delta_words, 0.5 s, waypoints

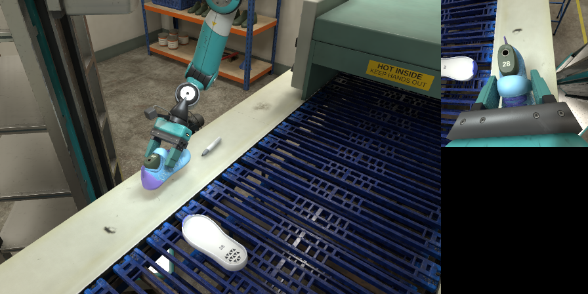R -160 586 705, -38 66 -65, -87 0 50, 57. Camera 688, 0 61 79, 100 -1 0

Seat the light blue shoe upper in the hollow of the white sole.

R right 72 up 1 near 97 tipaway 2 ccw 35 close 19
